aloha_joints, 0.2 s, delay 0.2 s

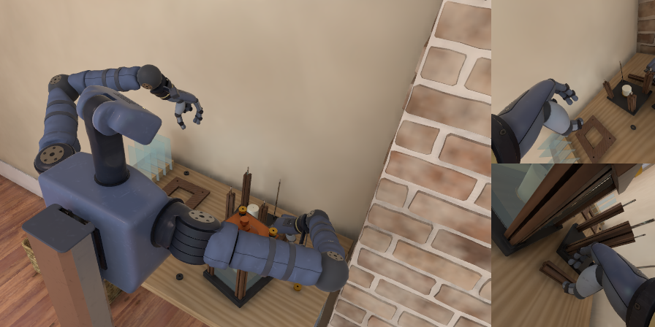R joints 63 65 -87 90 121 -47 -97, 505 -286 905, 27 6 -96, -9 100 4, 38, tips 15 20 124, 24 73 126, 6 73 126, -10 40 66, -21 39 59. L joints 106 48 -77 119 81 -78 57, 491 104 1258, 4 -12 -99, -95 32 -7, 38, tips 15 -21 124, 24 -73 126, 6 -73 126, -10 -40 66, -22 -39 59. Torso joints 781. Base. Camera -450 -606 1994, 71 36 -61, 51 -86 7
[1.844, 0.835, -1.341, 2.071, 1.410, -1.360, 1.000, 0.39, 0.015, -0.021, 0.124, 0.024, -0.073, 0.126, 0.006, -0.073, 0.126, -0.010, -0.040, 0.066, -0.022, -0.039, 0.059, 1.096, 1.131, -1.518, 1.574, 2.112, -0.818, -1.696, 0.40, 0.015, 0.020, 0.124, 0.024, 0.073, 0.126, 0.006, 0.073, 0.126, -0.010, 0.040, 0.066, -0.021, 0.039, 0.059, 0.781, 0.000, 0.000, 0.000]

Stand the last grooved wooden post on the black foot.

[1.916, 0.813, -1.324, 2.053, 1.461, -1.464, 0.931, 0.39, 0.015, -0.021, 0.124, 0.024, -0.073, 0.126, 0.006, -0.073, 0.125, -0.010, -0.040, 0.066, -0.021, -0.039, 0.059, 1.088, 1.118, -1.514, 1.559, 2.118, -0.828, -1.728, 0.40, 0.015, 0.020, 0.124, 0.024, 0.073, 0.126, 0.006, 0.073, 0.126, -0.010, 0.040, 0.066, -0.021, 0.039, 0.059, 0.781, 0.000, 0.000, 0.000]
